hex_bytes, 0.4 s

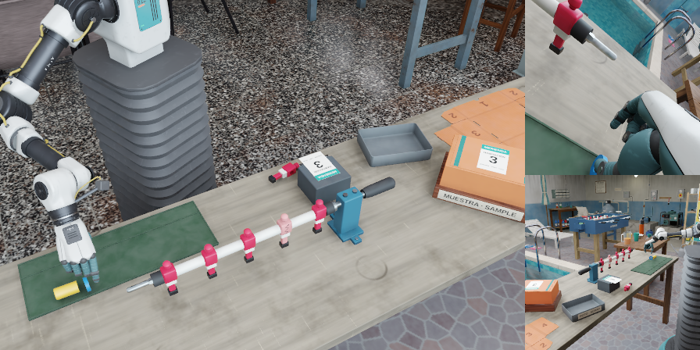R -429 972 750, 0 100 0, 46 0 -89, 27, tips 15 18 124, 15 78 125, 6 43 74, -10 41 65, -21 39 59. Base. Camera 1060, -1 67 74, 100 2 0

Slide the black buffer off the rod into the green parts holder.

AEDAC25CE800800800B4E8017E180180880B7FF8007FC80D800800800800800800800800800
